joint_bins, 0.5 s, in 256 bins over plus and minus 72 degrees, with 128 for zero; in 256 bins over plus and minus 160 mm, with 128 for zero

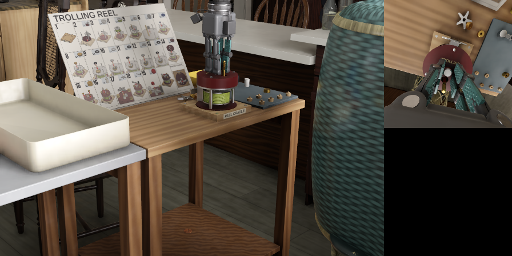R joints 156 19 31 121 -37 -52 52, 589 -97 131, 1 0 -100, -8 -100 0, 23. Torso joints 438. Camera -363 1101 473, 62 -71 -33, -75 -66 1

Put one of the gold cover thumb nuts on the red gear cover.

134 135 128 125 129 117 119 92 127
